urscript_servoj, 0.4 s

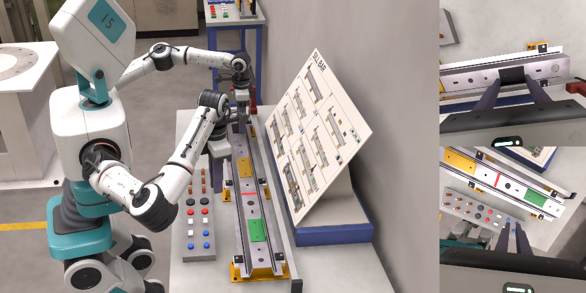R joints 132 72 -98 114 116 -114 46, 337 -349 213, 0 0 -100, 0 -100 0, 16. L joints 108 11 -110 52 -67 89 22, 593 111 100, 0 0 -100, 28 96 0, 69. Torso joints 296. Base. Camera 43 -1280 982, 26 79 -55, 94 -33 -3
servoj([2.3085, 1.2629, -1.7171, 1.9839, 2.0194, -1.9865, 0.7978]) # right
rq_move(222) # right
servoj([1.8810, 0.1915, -1.9112, 0.9111, -1.1608, 1.5455, 0.3802]) # left
rq_move(117) # left
set_torso([0.296])
set_base([0.000, 0.000, 0.0000])

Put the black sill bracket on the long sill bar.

servoj([1.8801, 0.1946, -1.9121, 0.9194, -1.1622, 1.5410, 0.3847]) # left
rq_move(91) # left
set_base([0.000, 0.000, -0.0002])
